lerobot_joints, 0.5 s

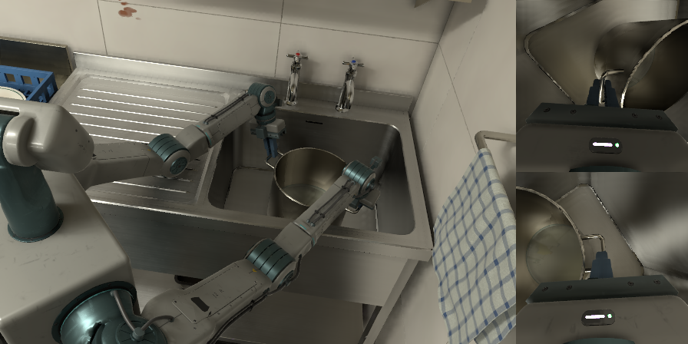R joints 62 -13 35 -4 -70 -6, 885 -52 202, 45 13 -88, 29 -96 1, 0. L joints 61 8 40 23 -99 14, 808 272 199, 6 -32 -95, 29 -90 32, 9. Torso joints 650. Camera 22 -548 1197, 48 54 -69, 79 -61 7
{"right_j1.pos": 61.9, "right_j2.pos": -13.0, "right_j3.pos": 35.4, "right_j4.pos": -3.7, "right_j5.pos": -69.6, "right_j6.pos": -6.4, "right_grip.pos": 0, "left_j1.pos": 60.8, "left_j2.pos": 8.0, "left_j3.pos": 40.2, "left_j4.pos": 23.1, "left_j5.pos": -98.7, "left_j6.pos": 14.4, "left_grip.pos": 8, "t1.pos": 650.5}

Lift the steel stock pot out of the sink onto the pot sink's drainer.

{"right_j1.pos": 60.0, "right_j2.pos": -10.0, "right_j3.pos": 37.2, "right_j4.pos": 10.3, "right_j5.pos": -68.5, "right_j6.pos": -7.7, "right_grip.pos": 27, "left_j1.pos": 60.1, "left_j2.pos": 8.7, "left_j3.pos": 38.9, "left_j4.pos": 23.5, "left_j5.pos": -97.1, "left_j6.pos": 12.9, "left_grip.pos": 25, "t1.pos": 650.9}
